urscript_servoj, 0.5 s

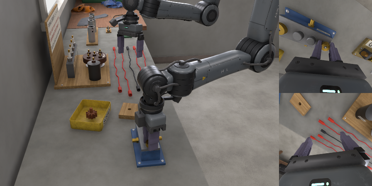R joints 10 -6 -25 95 25 -103 128, 459 -46 1030, 2 15 -99, 80 -60 -7, 94. L joints -3 -2 30 96 -13 -92 6, 369 416 923, 0 0 -100, -40 92 0, 27. Torso joints 726. Base. Camera 385 1055 1465, 3 -87 -50, -100 -3 0
servoj([0.1730, -0.1116, -0.4330, 1.6633, 0.4382, -1.8018, 2.2382]) # right
rq_move(0) # right
servoj([-0.0499, -0.0371, 0.5287, 1.6711, -0.2337, -1.6126, 0.1119]) # left
rq_move(181) # left
set_torso([0.726])
set_base([0.000, 0.000, 0.0000])

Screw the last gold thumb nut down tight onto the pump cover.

servoj([0.1738, -0.1115, -0.4326, 1.6630, 0.4381, -1.8020, 2.2380]) # right
servoj([0.0104, -0.0394, 0.6606, 1.6184, -0.7688, -1.6206, -0.4060]) # left
rq_move(204) # left
set_base([0.000, 0.000, -0.0001])
